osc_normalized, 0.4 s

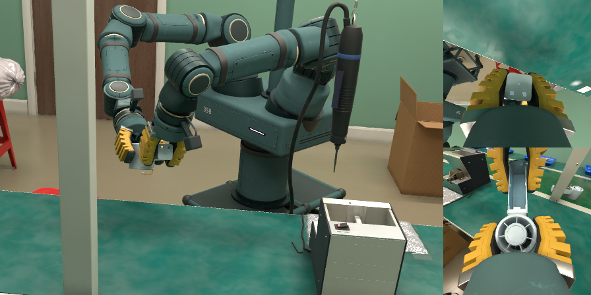R 664 224 124, 26 90 -34, 96 -20 22, 51. L 687 305 156, 6 -33 -94, 93 -32 17, 27. Camera 1327 1143 615, -64 -67 -38, -74 67 7

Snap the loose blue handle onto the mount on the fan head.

[0.000, 0.000, 0.000, 0.000, 0.000, 0.000, 0.04, -0.004, -0.016, -0.004, -0.015, 0.017, -0.034, 0.88]
